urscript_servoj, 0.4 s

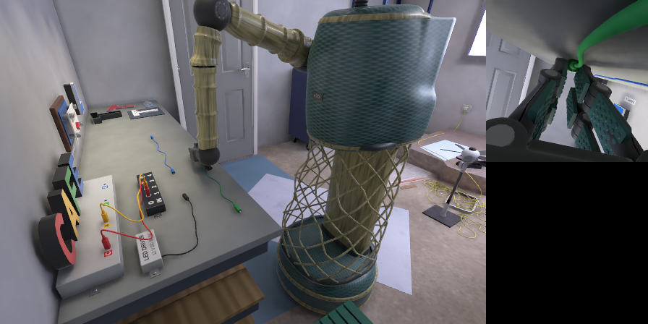R joints 113 -11 4 109 -80 -70 -3, 627 -328 31, 3 -94 -34, 100 3 0, 12. Torso joints 677. Base. Camera 865 716 516, -38 -80 -46, -90 44 -2
servoj([1.9680, -0.1877, 0.0672, 1.9100, -1.3883, -1.2229, -0.0498])
rq_move(228)
set_torso([0.677])
set_base([0.000, 0.000, 0.0000])

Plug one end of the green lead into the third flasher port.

servoj([2.0457, -0.1483, 0.1005, 1.9476, -1.3823, -1.2041, -0.0528])
rq_move(255)
set_base([0.000, 0.000, 0.0004])
